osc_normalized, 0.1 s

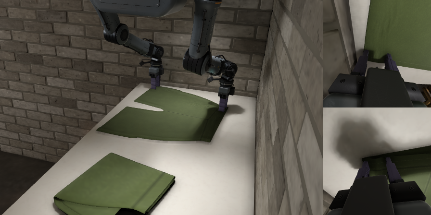R 423 -257 15, 0 1 -100, -100 0 0, 46. L 537 179 15, 0 0 -100, -100 0 0, 46. Base. Camera -977 -507 658, 83 35 -43, 40 -91 3

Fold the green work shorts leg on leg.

[-0.006, 0.000, 0.000, 0.004, -0.002, -0.003, 0.15, -0.005, -0.003, 0.001, 0.000, 0.000, 0.000, 0.16, 0.000, 0.000, 0.000]
